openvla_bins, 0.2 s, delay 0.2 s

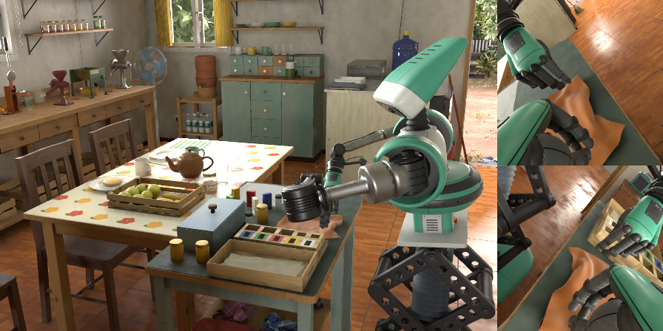R 328 164 1982, 2 95 30, -34 29 -90, 1, tips 15 40 123, 24 57 126, 6 54 125, -10 41 62, -21 39 58. L 263 208 1833, 3 96 29, -35 28 -89, 0, tips 16 -43 123, 25 -53 126, 6 -53 125, -10 -41 63, -21 -39 56. Base. Camera 1594, -2 -96 -29

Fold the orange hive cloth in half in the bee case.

127 127 126 128 128 128 42 128 127 129 127 129 128 128 130 128 128 128 129 128 128 128 110 123 142 128 128 128 26 128 129 128 127 127 128 128 127 128 128 128 129 128 128 129 128 128 128
